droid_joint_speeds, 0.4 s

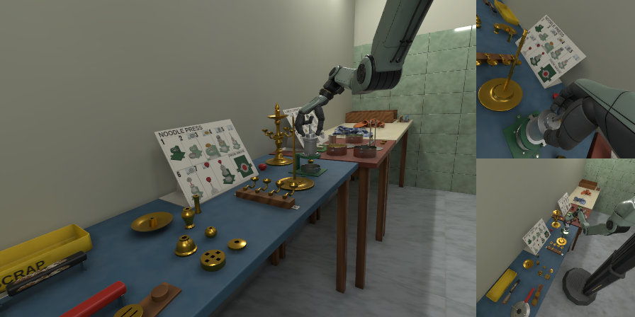R joints 49 33 66 36 -92 -79, 563 -373 186, 1 -2 -100, 84 54 0, 43, tips 20 25 149, 31 87 150, 8 87 150, -13 48 79. Torso joints 765. Base. Camera 10 646 357, 69 -69 -23, -72 -69 -8

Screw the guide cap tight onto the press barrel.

[-0.05, 0.46, -0.85, -0.04, -0.28, -1.05, 0.63, 0.000, 0.000, 0.000, 0.000, 0.000, 0.000, 0.000, 0.000, 0.000, 0.000, 0.000, 0.000, 0.000, 0.000, 0.000, 0.000]
